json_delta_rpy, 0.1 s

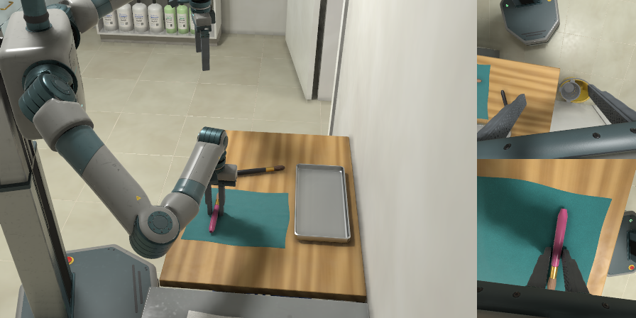R 482 -271 13, 1 0 -100, -95 32 -1, 24. L 524 178 300, 0 0 -100, 0 100 0, 128. Camera 300 -1479 1128, 16 78 -60, 98 -21 0

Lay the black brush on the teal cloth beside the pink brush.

{"right": {"position": {"x": 1.9, "y": 1.2, "z": 8.9}, "rotation": {"roll": 0.0, "pitch": 0.0, "yaw": -0.5}}}
